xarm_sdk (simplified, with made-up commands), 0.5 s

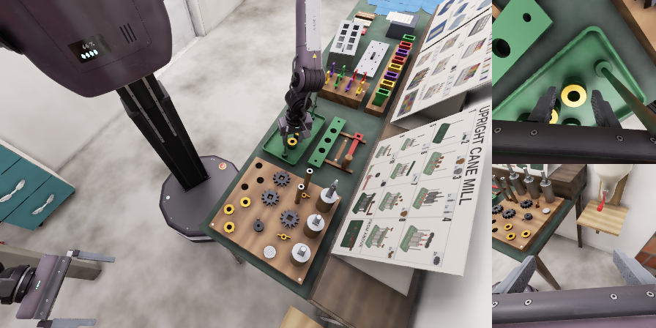R 462 -283 214, 47 67 -57, 82 -57 0, 110. L 285 396 20, 0 0 -100, -38 -93 0, 50. Base. Camera 680 18 766, -47 20 -86, 53 84 -9
right.set_servo_cartesian([462.0, -283.4, 213.5, 179.9, -55.0, 55.3])
right.set_gripper_position(850)
left.set_servo_cartesian([285.2, 396.5, 20.0, 179.8, -0.1, -22.2])
left.set_gripper_position(383)
base.move(0.0, 0.0, 0.0)

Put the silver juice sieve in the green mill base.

left.set_servo_cartesian([287.4, 399.6, 64.3, 179.8, -0.2, -22.2])
base.move(0.1, -0.1, 0.0)
